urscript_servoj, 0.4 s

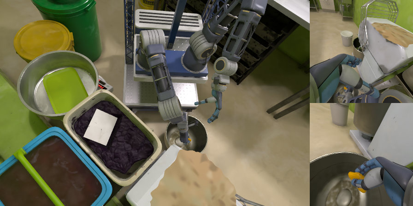R joints -11 91 26 101 15 -50 9, 588 157 245, -5 46 -88, 97 -19 -16, 16, tips 13 22 105, 20 49 106, 5 51 106, -8 34 54. L joints -71 -16 -68 146 18 -8 47, 589 83 756, 38 -71 -58, -70 -64 32, 81, tips 13 10 103, 18 -89 104, 3 -89 105, -11 -90 102. Torso joints 213. Camera 898 -234 1520, -41 12 -90, 3 99 12
servoj([-0.1840, 1.5967, 0.4522, 1.7664, 0.2676, -0.8731, 0.1636]) # right
rq_move(205) # right
set_thumb([0.013, 0.022, 0.105]) # right
set_index([0.020, 0.049, 0.106]) # right
set_middle([0.005, 0.051, 0.106]) # right
set_ring([-0.008, 0.034, 0.054]) # right
servoj([-1.2433, -0.2819, -1.1800, 2.5488, 0.3146, -0.1418, 0.8207]) # left
rq_move(0) # left
set_thumb([0.013, 0.010, 0.103]) # left
set_index([0.018, -0.089, 0.104]) # left
set_middle([0.003, -0.089, 0.105]) # left
set_ring([-0.011, -0.090, 0.102]) # left
set_torso([0.213])

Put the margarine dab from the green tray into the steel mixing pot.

servoj([-0.1855, 1.5902, 0.4512, 1.7720, 0.2686, -0.8733, 0.1664]) # right
rq_move(252) # right
set_thumb([0.013, 0.024, 0.105]) # right
set_index([0.020, 0.049, 0.105]) # right
set_middle([0.005, 0.048, 0.105]) # right
set_ring([-0.008, 0.034, 0.055]) # right
servoj([-1.2257, -0.2800, -1.1643, 2.5429, 0.3114, -0.1319, 0.8249]) # left
set_torso([0.169])
